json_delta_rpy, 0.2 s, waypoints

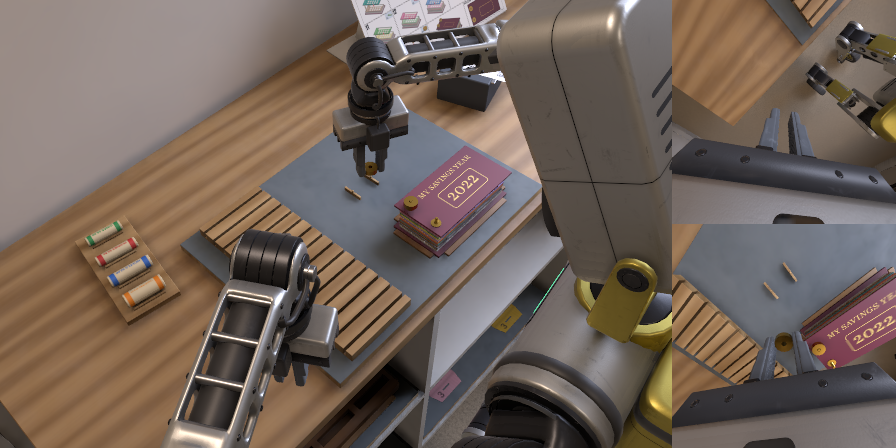R 494 -189 146, 1 0 -100, -56 -83 -1, 24. L 313 217 250, 0 0 -100, -91 -42 0, 14. Base. Camera 23 454 956, 42 -48 -77, -79 -61 -5

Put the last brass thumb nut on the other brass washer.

{"right": {"position": {"x": -42.0, "y": -1.3, "z": 5.9}, "rotation": {"roll": -0.1, "pitch": 0.4, "yaw": 26.5}, "grip": 0.00}, "left": {"position": {"x": 0.0, "y": 0.1, "z": 0.0}}}
